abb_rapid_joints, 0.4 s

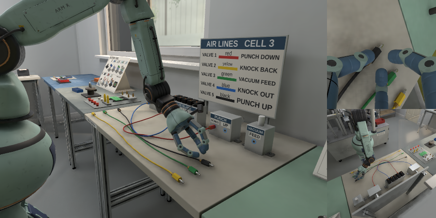R joints 10 46 113 81 -47 43, 441 -269 43, 14 -77 -62, -79 -47 40, 22, tips 0 -19 147, 16 9 146, -16 10 146. Torso joints 274. Base. Camera -2 -705 349, 55 79 -28, 82 -57 0
MoveAbsJ [9.5,46.3,113.1,80.8,-47.3,43.3], vmax, fine, tool0;
g_MoveTo 21.9;
Set_thumb [0.0,-19.2,146.7];
Set_index [16.2,9.2,146.3];
Set_middle [-16.3,9.5,146.1];
Set_torso [273.9];
Set_base [0.0,0.0,0.0];

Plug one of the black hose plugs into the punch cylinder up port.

MoveAbsJ [11.8,48.9,112.5,74.2,-46.5,46.5], vmax, fine, tool0;
g_MoveTo 22.0;
Set_thumb [0.0,-19.8,146.0];
Set_index [16.3,9.3,146.7];
Set_middle [-16.9,9.9,146.2];
Set_base [0.2,0.1,0.0];
